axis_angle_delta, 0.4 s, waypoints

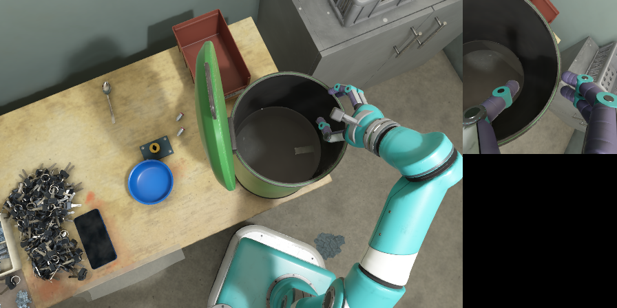R 470 141 399, 41 59 -70, 89 -8 46, 45, tips 0 -30 122, 10 30 123, -10 30 123. Camera 197 234 1041, 18 8 -98, 37 -93 0

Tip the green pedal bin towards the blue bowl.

position: 5.1 2.5 -2.2; rotation: 0.52 -0.01 -0.85 9.6; gripper: 4.6; thumb: 0.0 -0.1 0.0; index: 0.0 0.0 0.0; middle: 0.0 0.0 0.0
